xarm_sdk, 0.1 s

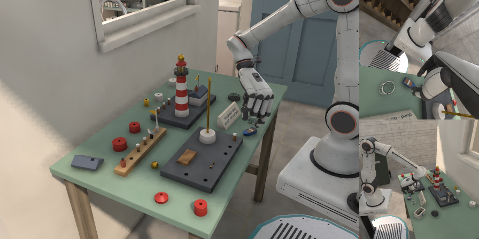R 379 12 67, 5 21 -98, -96 27 1, 24, tips 21 34 177, 22 98 178, 9 62 105, -14 57 94, -30 56 85. Base. Camera -68 939 666, 57 -64 -51, -76 -65 -2
arm.set_servo_cartesian([378.8, 11.7, 67.2, 179.7, 12.7, -105.6])
arm.set_gripper_position(149)
arm.move_thumb(21.2, 34.5, 176.7)
arm.move_index(21.7, 97.7, 177.9)
arm.move_middle(8.9, 61.7, 105.2)
arm.move_ring(-13.6, 56.7, 93.7)
arm.move_little(-30.4, 55.7, 84.7)
base.move(0.0, 0.0, 0.0)

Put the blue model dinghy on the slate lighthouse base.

arm.set_servo_cartesian([378.5, 9.7, 56.6, 179.9, 12.1, -105.5])
arm.set_gripper_position(150)
arm.move_thumb(21.3, 34.4, 176.7)
arm.move_index(21.0, 97.9, 177.8)
arm.move_middle(9.0, 61.6, 104.8)
arm.move_ring(-13.7, 56.7, 93.9)
arm.move_little(-29.7, 55.7, 83.9)
base.move(-0.1, -0.1, 0.0)
